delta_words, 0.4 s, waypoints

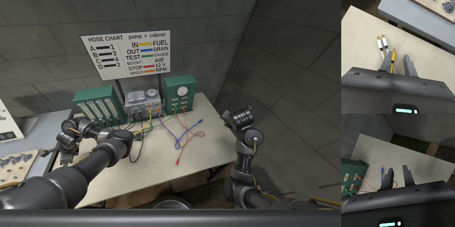R 338 530 418, 23 79 57, 77 21 -60, 25. L -584 653 221, -51 82 -25, -45 -1 89, 31. Base. Head 0 48. Camera 717, 0 74 67, 100 0 0

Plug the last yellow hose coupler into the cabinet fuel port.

R right 0 L right 1 down 3 near 6 tipnear 1 ccw 3 B500500500
